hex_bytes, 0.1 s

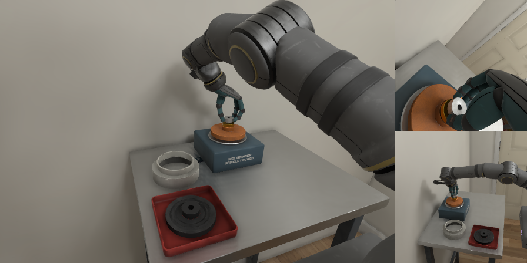R 99 240 646, 0 100 1, 97 0 23, 23, tips 10 22 104, 19 56 105, 3 58 105. Base. Camera 374, 1 41 91, 100 -2 0

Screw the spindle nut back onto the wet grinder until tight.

800800800800800800E7E800800800800800800800800800800800800
